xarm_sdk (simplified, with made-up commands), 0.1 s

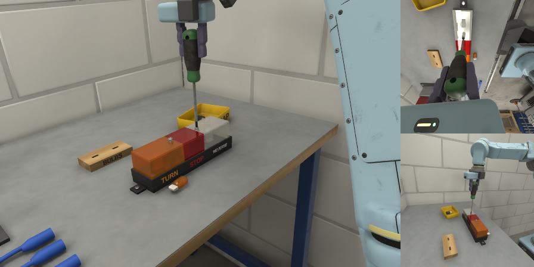R 524 -233 237, 1 -1 -100, -97 -23 -1, 31. Camera 87 220 352, 64 -65 -42, -73 -69 -5
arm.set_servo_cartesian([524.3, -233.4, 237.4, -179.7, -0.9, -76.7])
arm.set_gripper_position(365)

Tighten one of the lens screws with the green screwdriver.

arm.set_servo_cartesian([523.4, -231.6, 233.4, -179.7, -0.9, -83.2])
arm.set_gripper_position(259)
